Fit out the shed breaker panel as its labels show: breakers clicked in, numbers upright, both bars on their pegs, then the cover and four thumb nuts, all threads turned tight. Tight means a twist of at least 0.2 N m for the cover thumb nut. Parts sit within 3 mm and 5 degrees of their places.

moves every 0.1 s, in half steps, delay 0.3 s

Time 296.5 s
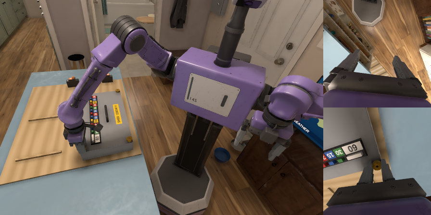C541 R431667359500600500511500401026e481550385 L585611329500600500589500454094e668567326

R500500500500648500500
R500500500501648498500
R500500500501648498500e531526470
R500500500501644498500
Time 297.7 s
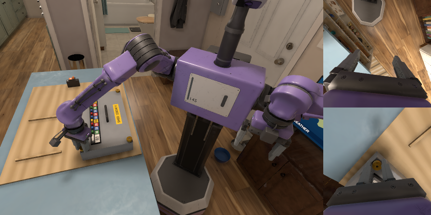C541 R431667359500600500403500523037e494558373 L585611329500600500589500454094e668567326

R500498500500352500500
R500498500500352500500e472480529
R500498500500352500500
R500500500500354500500
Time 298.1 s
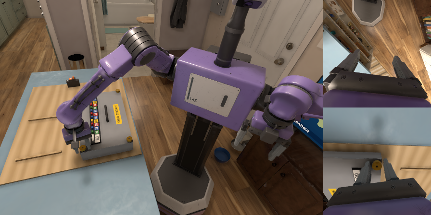C541 R431667359500600500420500440037e490555376 L585611329500600500589500454094e668567326

R500500500500354500500
R500500500500354500500
R499500502500352500500
R501500503500352500500
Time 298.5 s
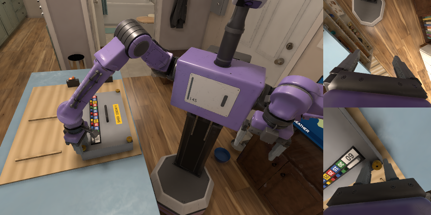C541 R431667359500600500497500400037e484552382 L585611329500600500589500454094e668567326

R500500500500352500500e463492543
R502500501500354500500
R501500498500354500500
R500500500500354500500
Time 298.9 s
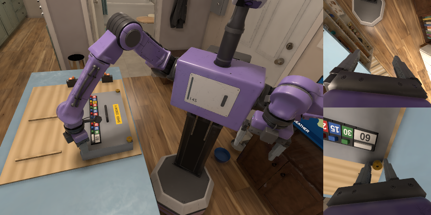C541 R431667359500600500577500436037e477549390 L585611329500600500589500454094e668567326

R500500500500352500500
R499498502500352500500
R500500500500352500500
R500500500500354500500
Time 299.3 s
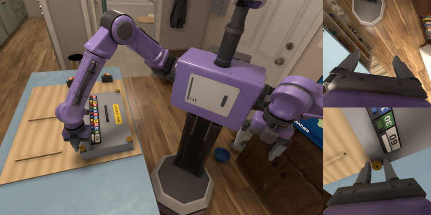C541 R431667359500600500598500519037e470549397 L585611329500600500589500454094e668568326

R500500500498354499500
R500500500500362500500
R500500500500402500500
hold
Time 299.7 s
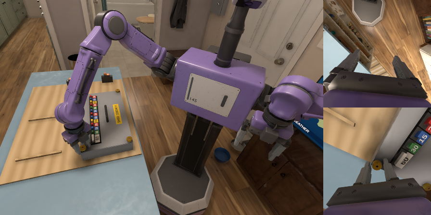C541 R431667359500600500546500589037e462551407 L585611329500600500589500454094e668568326

hold
hold
hold
R499500502500550500463
